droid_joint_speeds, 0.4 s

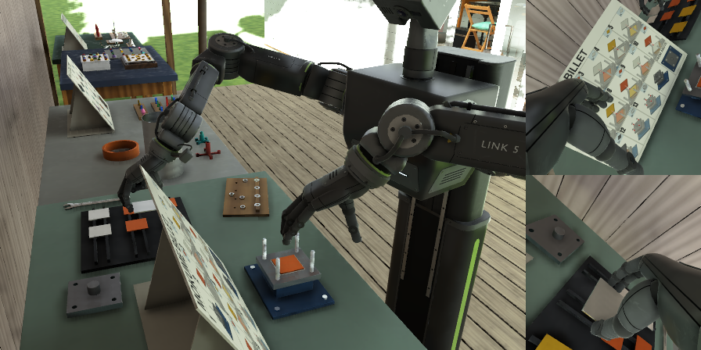R joints 114 52 -125 105 61 -58 78, 579 -263 117, 1 0 -100, 97 -23 1, 47, tips 12 8 105, 20 68 106, 5 68 106, -8 34 51, -18 34 46. L joints 129 67 -113 122 100 -58 14, 458 200 243, 0 0 -100, -77 64 0, 81, tips 13 10 103, 18 -89 104, 3 -90 105, -11 -90 102, -24 -88 86. Torso joints 690. Base. Camera 854 658 619, -49 -76 -42, -84 54 0

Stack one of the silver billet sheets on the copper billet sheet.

[0.39, 0.29, 0.10, 0.74, 0.15, -0.49, 0.18, 0.59, 0.000, 0.000, 0.000, 0.000, 0.000, 0.000, 0.000, 0.000, 0.000, 0.000, 0.000, 0.000, 0.000, 0.000, 0.000, 0.00, 0.00, 0.00, 0.00, 0.00, 0.00, 0.00, 0.00, 0.000, 0.000, 0.000, 0.000, 0.000, 0.000, 0.000, 0.000, 0.000, 0.000, 0.000, 0.000, 0.000, 0.000, 0.000, 0.000, 0.000, 0.000, 0.000]
